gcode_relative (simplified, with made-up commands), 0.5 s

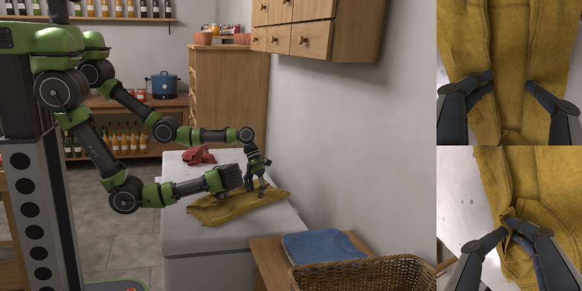R 571 -85 895, 8 51 -85, 34 -82 -46, 0, tips 0 -6 146, 12 4 147, -12 4 148. L 729 -29 871, 3 2 -100, 36 -93 -1, 50, tips 0 34 146, 12 -33 146, -12 -33 147. Base. Camera 392 -1189 1484, 14 94 -32, 99 -15 1

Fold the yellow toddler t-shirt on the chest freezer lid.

T1 G91 G1 X0.0 Y0.0 Z0.0 A0.0 B0.0 C0.0 S39.4
T1 M100 (thumb) 0.0 -45.7 13.5
T1 M100 (index) 0.0 40.0 9.4
T1 M100 (middle) 0.0 43.9 10.0
T2 G91 G1 X0.0 Y0.0 Z0.0 A0.0 B0.0 C0.0 S51.0
